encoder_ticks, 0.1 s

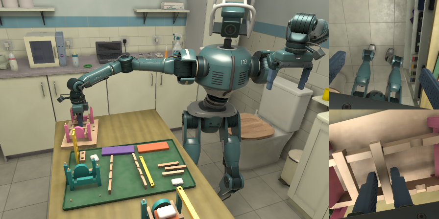R joints 95 115 -105 67 -88 80 -143, 124 -750 70, 0 0 -100, -100 -10 0, 20. L joints 135 12 -112 67 -46 98 -131, 477 62 406, 0 0 -100, 0 -100 0, 110. Torso joints 411. Base. Camera 1202 -458 691, -88 11 -45, 11 99 4
3133,3351,854,2811,1044,2957,422,20,3580,2186,770,2809,1523,3168,562,110,411,0,0,2048

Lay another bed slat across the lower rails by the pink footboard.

3125,3354,875,2816,1040,2971,424,20,3580,2186,770,2810,1523,3168,562,110,411,0,0,2048
